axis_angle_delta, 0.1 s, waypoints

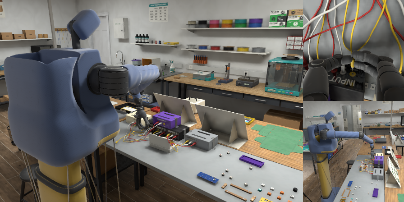R 806 168 31, 0 -21 -98, 13 97 -20, 0, tips 0 -15 159, 15 4 160, -15 12 160. Base. Camera -710 -1027 890, 77 56 -30, 59 -81 -1

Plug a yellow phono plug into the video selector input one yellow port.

position: 0.8 -0.1 0.0; rotation: 0.03 -0.97 0.24 0.2; gripper: 0.0; thumb: 0.0 0.3 -0.2; index: 0.0 -0.2 -0.1; middle: 0.0 -0.2 -0.1
base: 0.0 0.0 0.0
